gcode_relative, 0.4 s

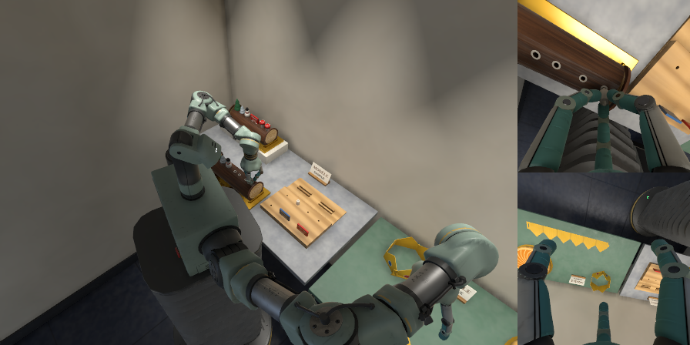R 387 -505 467, 0 0 -100, 0 100 0, 142, tips 0 -82 147, 71 41 147, -71 41 147. L 341 290 125, 0 0 -100, 98 -21 0, 10, tips 0 14 147, 11 -6 147, -11 -7 147. Base. Camera -54 -579 1193, 30 61 -73, 89 -45 -1

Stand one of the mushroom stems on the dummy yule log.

T2 G91 G1 X0.5 Y-0.7 Z-10.1 A0.0 B0.0 C0.0 S0.0
